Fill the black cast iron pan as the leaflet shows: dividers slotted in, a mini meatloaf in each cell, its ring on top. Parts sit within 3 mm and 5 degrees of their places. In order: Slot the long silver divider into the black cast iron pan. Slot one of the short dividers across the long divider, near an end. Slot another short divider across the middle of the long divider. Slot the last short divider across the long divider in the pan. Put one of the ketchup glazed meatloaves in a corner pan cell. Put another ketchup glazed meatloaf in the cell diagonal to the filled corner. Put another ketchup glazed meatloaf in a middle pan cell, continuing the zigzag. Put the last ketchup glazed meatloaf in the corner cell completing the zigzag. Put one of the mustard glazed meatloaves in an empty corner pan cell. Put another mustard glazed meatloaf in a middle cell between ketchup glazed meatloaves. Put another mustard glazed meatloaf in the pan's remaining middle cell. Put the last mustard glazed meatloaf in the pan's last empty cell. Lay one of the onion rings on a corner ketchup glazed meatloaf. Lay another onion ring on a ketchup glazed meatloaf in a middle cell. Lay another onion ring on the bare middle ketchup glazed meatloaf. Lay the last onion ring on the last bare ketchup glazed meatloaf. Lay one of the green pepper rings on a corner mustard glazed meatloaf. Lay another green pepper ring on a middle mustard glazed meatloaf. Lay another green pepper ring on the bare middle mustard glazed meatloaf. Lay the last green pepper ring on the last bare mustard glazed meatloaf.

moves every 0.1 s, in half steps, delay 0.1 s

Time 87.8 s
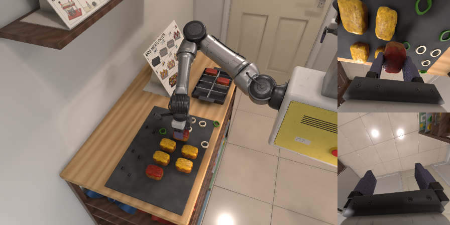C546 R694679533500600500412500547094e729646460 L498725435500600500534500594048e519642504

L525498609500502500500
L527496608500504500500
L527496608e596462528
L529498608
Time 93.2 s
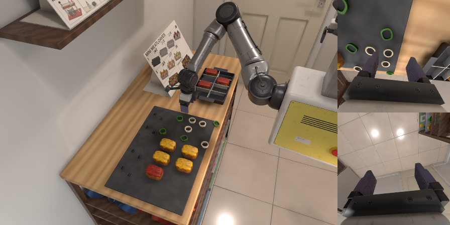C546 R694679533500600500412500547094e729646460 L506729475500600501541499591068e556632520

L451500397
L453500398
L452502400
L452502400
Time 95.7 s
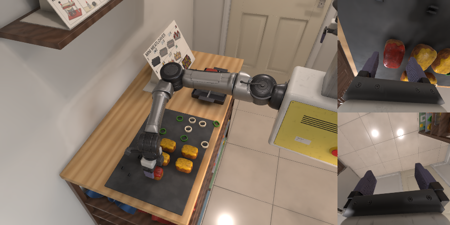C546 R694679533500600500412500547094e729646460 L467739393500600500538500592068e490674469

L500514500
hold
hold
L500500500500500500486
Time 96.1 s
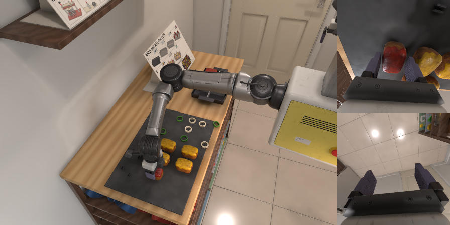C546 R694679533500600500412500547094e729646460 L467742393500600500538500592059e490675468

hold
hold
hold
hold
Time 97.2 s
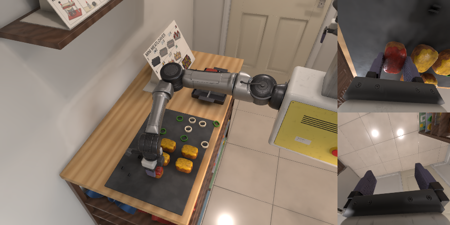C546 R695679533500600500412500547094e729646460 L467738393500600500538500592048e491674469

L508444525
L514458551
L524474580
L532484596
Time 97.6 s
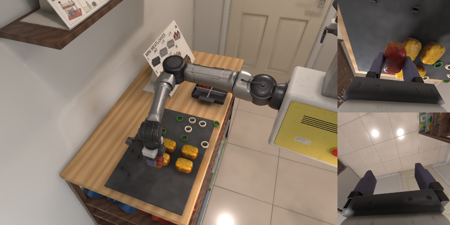C546 R694679533500600500412500547094e729646460 L469727400499600500538500592048e493669475

L536492604
L541494603
L543496601
L545498602
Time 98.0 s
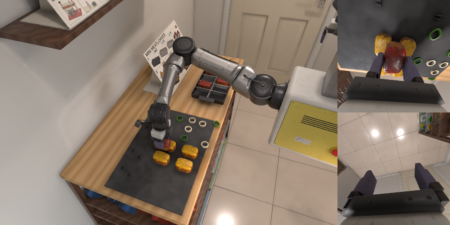C546 R694679533500600500412500547094e729646460 L478726422499600500538500592048e504657493

L548498600500500498500
L550496599
L552496597500502500500
L555498596500504500500
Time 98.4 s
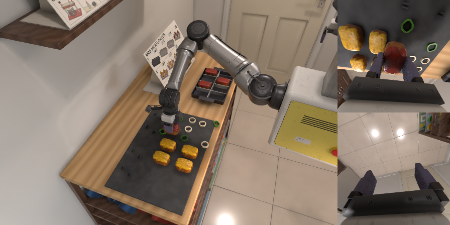C546 R694679533500600500412500547094e729646460 L488725443500600500538500592048e521645507

L557498594
L560498591
L565496590
L567496588
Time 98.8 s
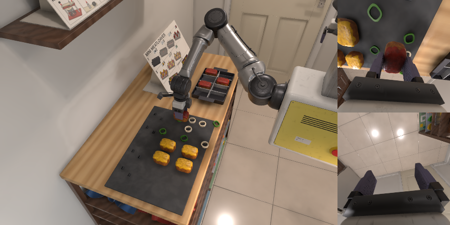C546 R694679533500600500412500547094e729646460 L501725463500600500540500592048e542637517

L567498588
L570498585e609472510
L572496584
L575496582
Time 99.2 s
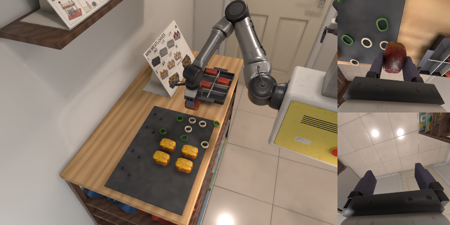C546 R694679533500600500412500547094e729646460 L516724482500600500539500592048e566631522

L578498579
L580498577
L580500575
L581502573e601492473
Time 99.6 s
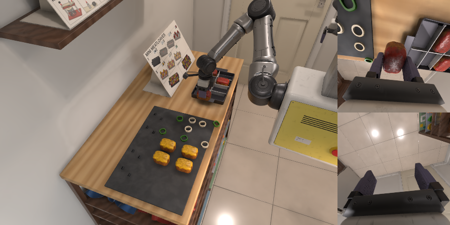C546 R694679533500600500412500547094e729646460 L533724498500600500539500592048e591629521

L580508567e589498472
L574514559e576506475
L552524541
L527528523
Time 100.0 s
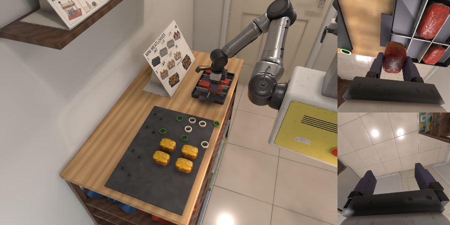C546 R695679533500600500412500547094e729646460 L549727512500600500540500592048e611629515

L510522509
L501512502
L500506500
hold
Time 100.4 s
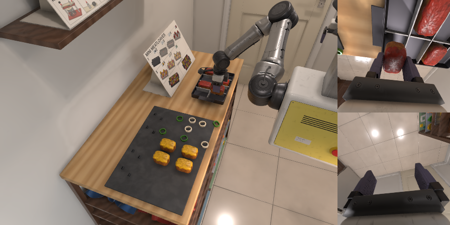C546 R694679533500600500412500547094e729646460 L551731514500600500540500592048e614632515

hold
hold
L498518500
L498538500
L500546500
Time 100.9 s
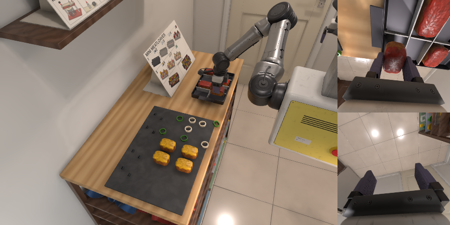C546 R694679533500600500412500547094e729646460 L551734514500600500540500592048e614634516

L500544500
L500534500
L500524500500500500510e492516508
L500512500500500500508
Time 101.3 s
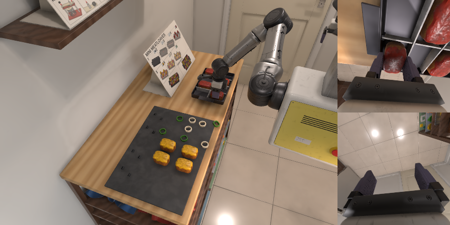C546 R694679533500600500412500547094e729646460 L551742514500600500540500592048e612642520

hold
hold
hold
hold
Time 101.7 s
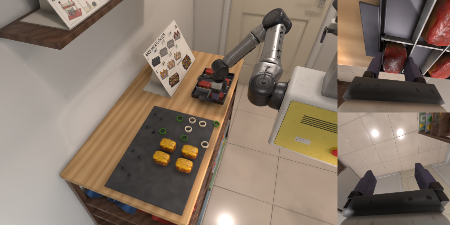C546 R694679533500600500412500547094e729646460 L551743514500600500540500592056e611642520

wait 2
L500480500
L499460498500500500512
L486448490
L470448478
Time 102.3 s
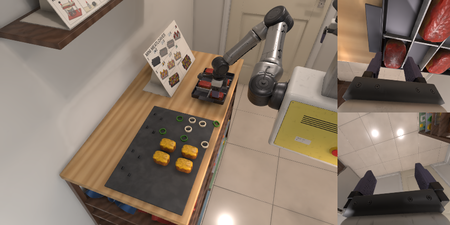C546 R694679533500600500412500547094e729646460 L551738513500600500540500592056e612639519

L448456461e452468505
L429468446500502500500e426480515
L418482433e408496523
L417494428e399508525
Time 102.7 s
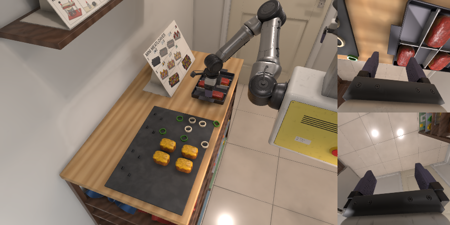C546 R694679533500600500412500547094e729646460 L538729504500600501540499591068e603632520

L420498425500502500500e392512521
L422500423e389516514
L424500422e389520508
L425500420e386522501
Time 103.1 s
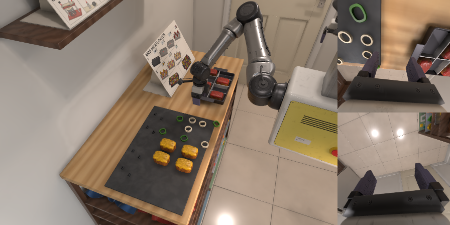C546 R694679533500600500412500547094e729646460 L521729488500600501541499591068e580635524

L428500416e386524493
L430500415e388526485
L435500414500504500500e390526477
L437500411
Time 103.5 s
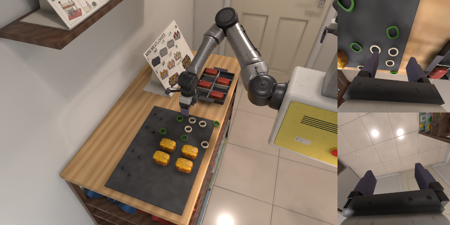C546 R694679533500600500412500547094e729646460 L506729470500600501542499591068e556640523

L440502409
L440502407498502501500
L443502406
L447506405500500500500
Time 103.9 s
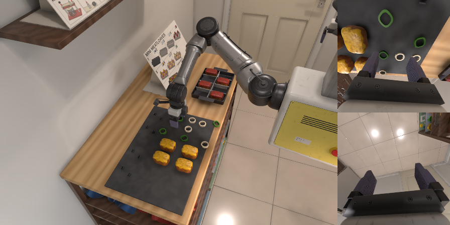C546 R694679533500600500412500547094e729646460 L493729451500600500544500590068e533646515

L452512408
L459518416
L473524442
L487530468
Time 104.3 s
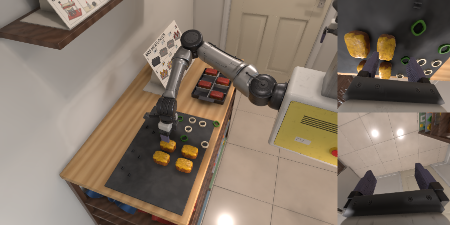C546 R694679533500600500412500547094e729646460 L483732432501600500544499590068e514654503

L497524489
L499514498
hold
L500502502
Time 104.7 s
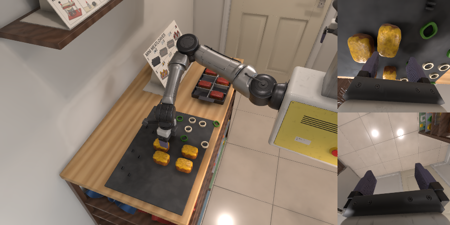C546 R695679533500600500412500547094e729646460 L482736430500600500544499590068e510657499

hold
hold
L498482500
L492466500
